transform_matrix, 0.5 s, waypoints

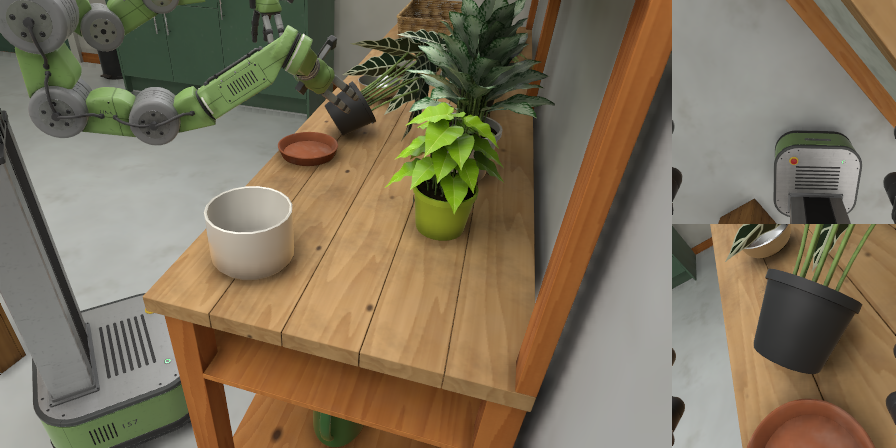R 664 -180 176, 60 56 -57, 46 -83 -33, 126, tips 18 -73 147, 18 74 146, -18 74 146, -18 -74 146. L 652 190 194, 0 0 -100, 0 -100 0, 126, tips 18 74 147, 18 -74 147, -18 -74 147, -18 74 147. Camera 118 -1273 610, 38 73 -57, 89 -46 2
right matrix: 0.656 0.456 0.601 0.664 0.064 -0.828 0.558 -0.180 0.752 -0.328 -0.572 0.176; gripper: 0.126; thumb: 0.018 -0.073 0.147; index: 0.018 0.074 0.146; middle: -0.018 0.074 0.146; ring: -0.018 -0.074 0.146
left matrix: 1.000 0.001 -0.001 0.652 0.001 -1.000 0.000 0.190 -0.001 0.000 -1.000 0.194; gripper: 0.126; thumb: 0.018 0.074 0.147; index: 0.018 -0.074 0.147; middle: -0.018 -0.074 0.147; ring: -0.018 0.074 0.147

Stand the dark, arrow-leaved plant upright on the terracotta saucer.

right matrix: 0.871 -0.026 0.490 0.716 -0.168 -0.954 0.248 -0.137 0.461 -0.299 -0.835 0.158; thumb: 0.018 -0.075 0.146
left matrix: 1.000 0.001 0.000 0.652 0.001 -1.000 -0.001 0.190 0.000 0.001 -1.000 0.194
